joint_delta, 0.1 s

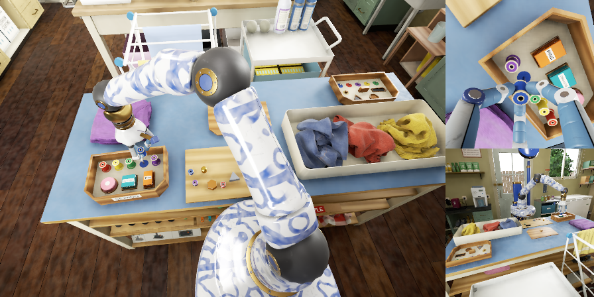R joints -21 47 38 85 -32 59 -53, 434 381 103, 0 0 -100, -50 87 0, 19, tips 0 -16 146, 16 9 146, -15 9 146. Torso joints 527. Base. Camera 9 145 737, 54 -5 -84, -10 -100 0

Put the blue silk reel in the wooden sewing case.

R479531493484479481490485t500508497i490495495m511493495 B500500500
